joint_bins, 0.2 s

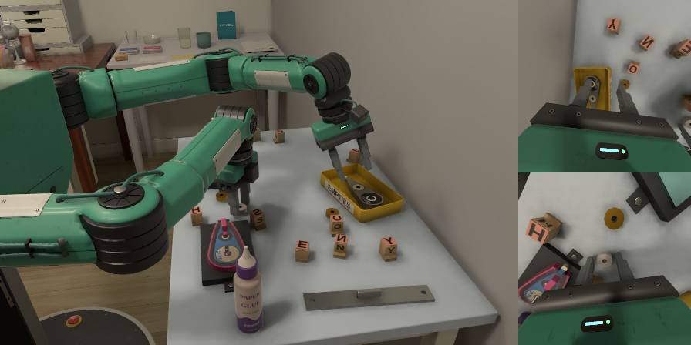R joints 88 -14 -90 73 -92 90 -81, 498 235 21, 0 0 -100, 21 98 0, 41. L joints 92 40 -80 82 77 -86 -26, 747 258 133, 34 -2 -94, -87 -39 -31, 48. Torso joints 467. Base. Camera 734 -500 560, -21 84 -51, 97 24 -2

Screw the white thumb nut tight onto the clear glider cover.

127 128 127 128 128 127 128 94 128 128 128 128 128 128 128 112 128 128 128 128
